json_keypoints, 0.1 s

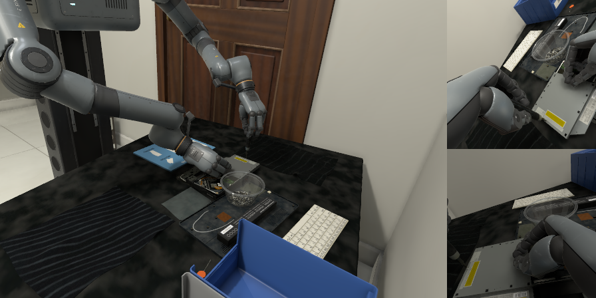R 470 158 533, 25 74 -63, 95 -32 1, 0, tips 17 42 123, 24 54 125, 6 44 71, -13 41 63. L 478 273 621, 3 4 -100, -91 42 -1, 8, tips 16 -34 123, 24 -58 124, 6 -59 124, -14 -43 56. Base. Camera 883 -468 960, -50 74 -44, 81 59 7
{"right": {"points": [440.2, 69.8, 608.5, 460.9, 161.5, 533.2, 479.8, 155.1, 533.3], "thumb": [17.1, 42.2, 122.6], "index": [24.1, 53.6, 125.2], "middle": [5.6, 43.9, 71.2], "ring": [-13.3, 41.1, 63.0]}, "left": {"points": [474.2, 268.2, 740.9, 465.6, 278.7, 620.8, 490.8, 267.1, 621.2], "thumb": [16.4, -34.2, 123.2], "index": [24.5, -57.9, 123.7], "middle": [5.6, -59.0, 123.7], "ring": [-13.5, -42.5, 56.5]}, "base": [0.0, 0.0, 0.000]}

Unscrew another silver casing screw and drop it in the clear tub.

{"right": {"points": [440.5, 69.6, 607.5, 461.1, 161.2, 532.1, 480.2, 154.8, 532.2], "thumb": [16.1, 42.5, 122.5], "index": [24.0, 51.5, 124.3], "middle": [5.6, 43.9, 71.6], "ring": [-13.2, 41.1, 62.9]}, "left": {"points": [476.1, 264.4, 739.7, 468.4, 273.0, 619.8, 488.4, 271.7, 620.2], "thumb": [20.9, -69.2, 106.2], "index": [23.5, -39.7, 115.7], "middle": [5.6, -39.1, 112.0], "ring": [-13.4, -42.4, 56.6]}, "base": [0.0, 0.3, 0.000]}
